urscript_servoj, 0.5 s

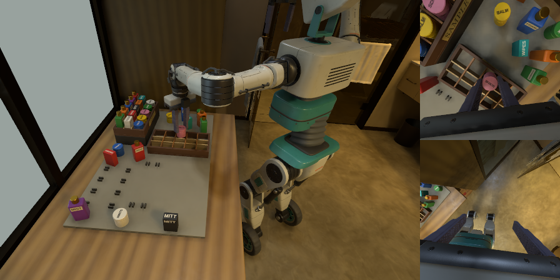R joints 152 20 -113 86 -34 99 -122, 362 -87 442, 0 0 -100, 0 -100 0, 128. L joints 70 108 -80 119 91 -79 20, 272 505 91, 0 0 -100, 16 -99 0, 41. Torso joints 353. Base. Camera -470 880 664, 64 -47 -61, -55 -83 6
servoj([2.6546, 0.3476, -1.9756, 1.4927, -0.5881, 1.7283, -2.1340]) # right
rq_move(0) # right
servoj([1.2199, 1.8840, -1.4000, 2.0685, 1.5884, -1.3766, 0.3479]) # left
rq_move(173) # left
set_torso([0.353])
set_base([0.000, 0.000, 0.0000])

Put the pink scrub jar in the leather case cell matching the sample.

servoj([1.1821, 1.8650, -1.4555, 2.0578, 1.5488, -1.2904, 0.3583]) # left
rq_move(180) # left
set_base([0.000, 0.000, 0.0001])
